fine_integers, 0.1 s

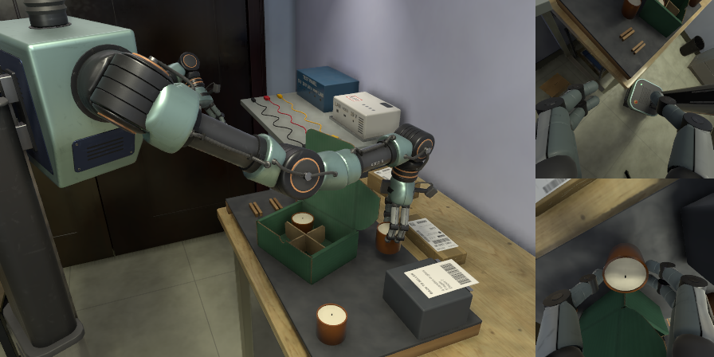R 613 -388 139, -6 9 -99, -71 -70 -2, 56, tips 0 -37 145, 12 36 146, -12 36 147. L 569 266 235, -7 -61 -79, -91 -29 30, 72, tips 0 45 145, 12 -44 146, -12 -44 147. Base. Camera -218 -855 772, 59 65 -47, 73 -68 -3
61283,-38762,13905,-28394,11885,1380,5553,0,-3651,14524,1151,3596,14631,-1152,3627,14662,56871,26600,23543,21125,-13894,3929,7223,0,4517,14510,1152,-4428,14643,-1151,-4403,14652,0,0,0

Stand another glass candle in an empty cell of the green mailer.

59975,-41955,17279,-27835,12787,1016,4053,0,-2631,14334,1151,2801,14530,-1152,2747,14560,56834,26585,23565,21126,-13895,3935,7272,0,4540,14510,1151,-4443,14634,-1152,-4438,14653,0,4,-2
